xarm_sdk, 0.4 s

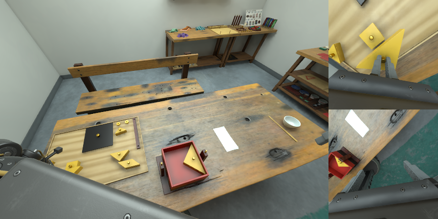R 432 -461 1209, 0 0 -100, 0 -100 0, 110. L 135 582 868, 0 0 -100, -36 -93 0, 13. Base. Head 16 48. Camera 125 21 1553, 64 18 -74, 27 -96 0
right.set_servo_cartesian([431.9, -461.3, 1209.5, 180.0, 0.0, 0.0])
right.set_gripper_position(850)
left.set_servo_cartesian([134.8, 581.5, 868.3, 179.9, -0.3, -20.9])
left.set_gripper_position(99)
base.move(0.0, 0.0, 0.0)
head.move(15.9, 47.9)

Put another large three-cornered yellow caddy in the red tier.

right.set_servo_cartesian([432.8, -461.1, 1209.3, 180.0, 0.0, 0.0])
left.set_servo_cartesian([200.1, 506.8, 891.6, 179.8, -0.2, -20.9])
left.set_gripper_position(0)
base.move(0.2, 0.1, 0.0)
